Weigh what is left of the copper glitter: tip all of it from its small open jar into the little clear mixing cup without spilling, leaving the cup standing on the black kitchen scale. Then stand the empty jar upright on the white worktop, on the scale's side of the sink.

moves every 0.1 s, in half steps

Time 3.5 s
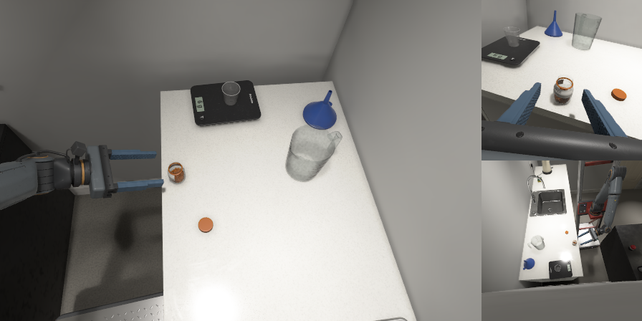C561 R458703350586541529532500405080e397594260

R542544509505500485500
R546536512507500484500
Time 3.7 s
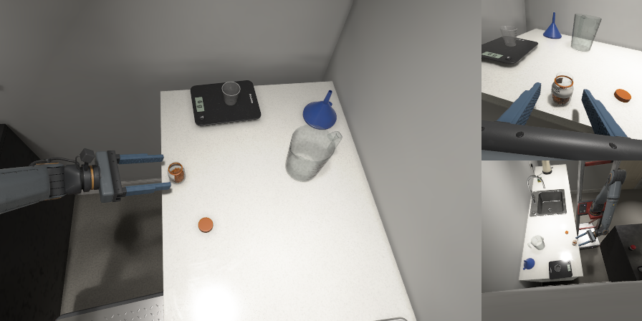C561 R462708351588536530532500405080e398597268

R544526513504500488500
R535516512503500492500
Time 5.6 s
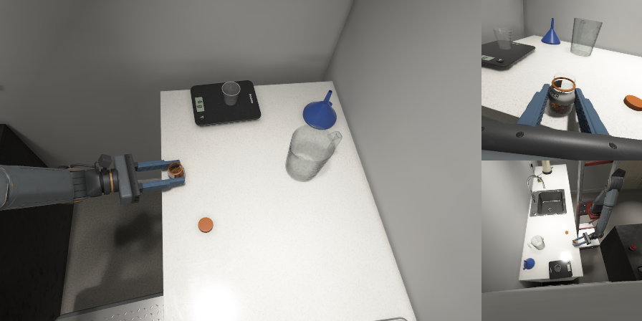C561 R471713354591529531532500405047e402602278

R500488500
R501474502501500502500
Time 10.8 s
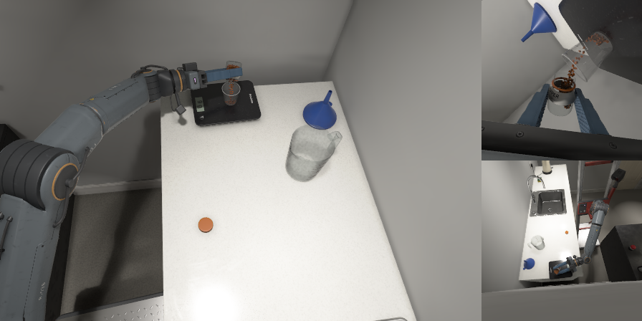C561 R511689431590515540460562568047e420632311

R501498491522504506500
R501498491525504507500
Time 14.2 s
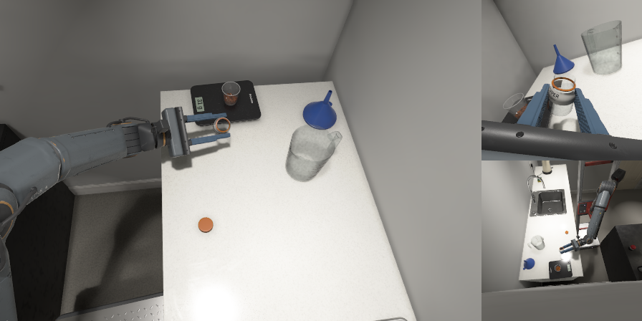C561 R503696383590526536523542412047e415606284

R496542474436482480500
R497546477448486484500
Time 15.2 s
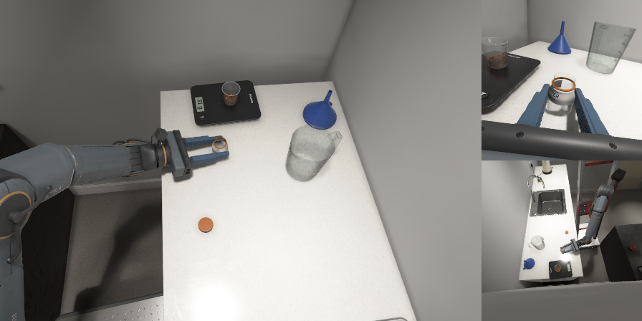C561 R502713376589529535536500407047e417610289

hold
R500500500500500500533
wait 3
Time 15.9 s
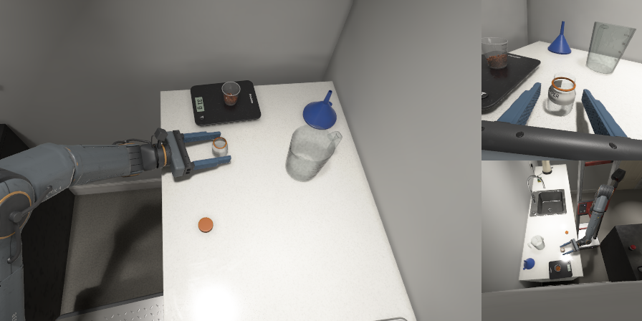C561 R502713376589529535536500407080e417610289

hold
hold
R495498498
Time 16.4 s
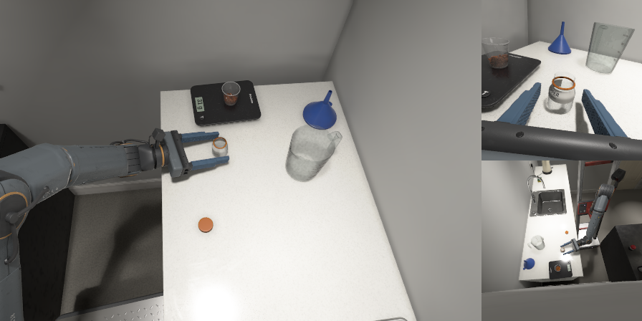C561 R500713375589529535536500407080e416610288

R454472482497500508500
R445462477493500516500
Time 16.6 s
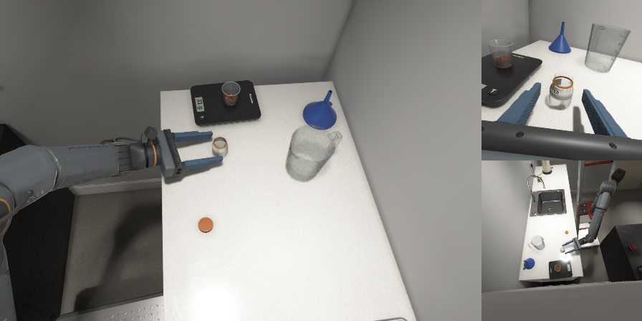C561 R494709373588533534536500407080e413606284

R443456476490500523500
R448450478489500526500
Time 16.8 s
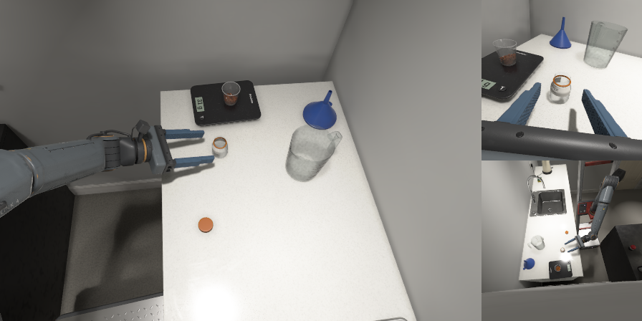C561 R488704371584542533536500407080e410601276

R454444482492500523500
R467450487493500516500
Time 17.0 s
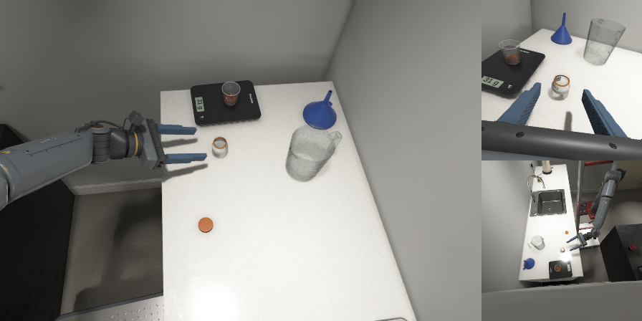C561 R484699369582548532536501407080e407597267

R480468493
R490482497499500503500
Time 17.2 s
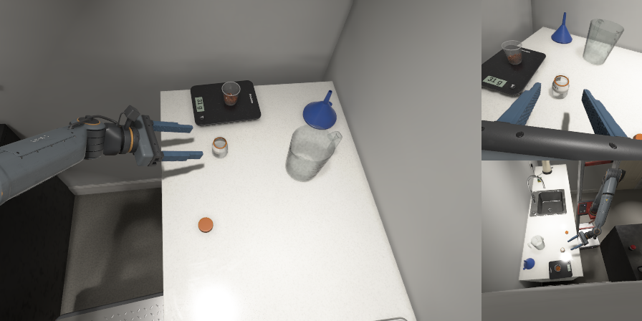C561 R481695368580551531537500407080e406596264

hold
hold
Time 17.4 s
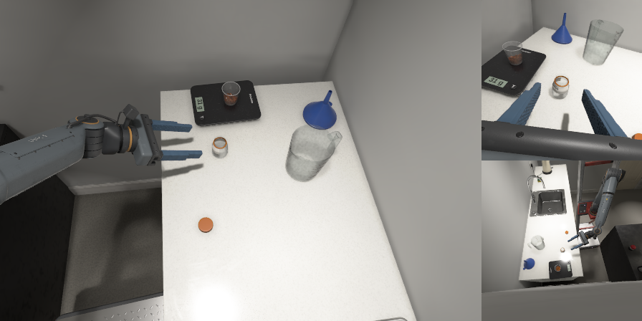C561 R481694368580551531537500407080e405595263

R502500499
hold
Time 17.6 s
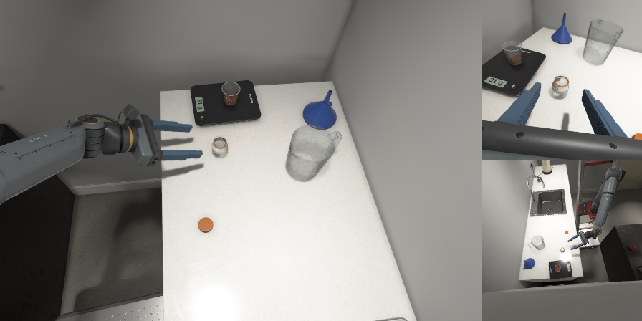C561 R481694368580551531537500407080e405595263

hold
hold
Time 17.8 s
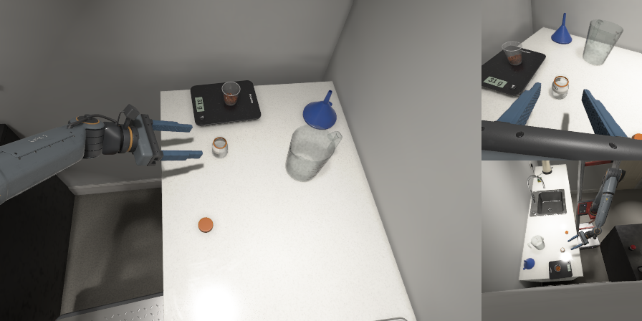C561 R481694368580551531536500407080e405595263

hold
hold
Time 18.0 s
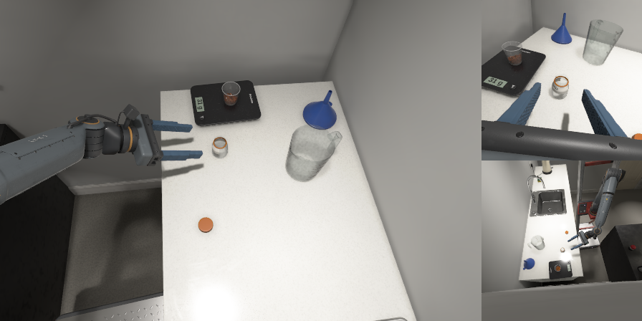C561 R481694368580551531536500407080e405595263

done
